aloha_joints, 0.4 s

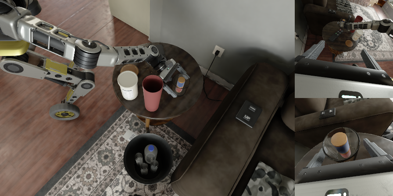R joints 73 30 -107 54 -155 57 106, 667 -389 652, 62 -57 -54, -68 -73 0, 110. L joints 50 35 -18 124 -97 86 6, 422 84 968, 36 -77 -53, -87 -48 11, 110. Torso joints 238. Camera 444 -819 1430, 7 45 -89, 99 -15 0
[0.876, 0.612, -0.306, 2.161, -1.693, 1.503, 0.105, 1.00, 1.271, 0.532, -1.871, 0.936, -2.701, 0.989, 1.856, 1.00, 0.238]

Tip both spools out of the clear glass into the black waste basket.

[0.877, 0.611, -0.306, 2.161, -1.692, 1.504, 0.106, 1.00, 1.269, 0.523, -1.874, 0.912, -2.695, 0.973, 1.851, 0.95, 0.238]
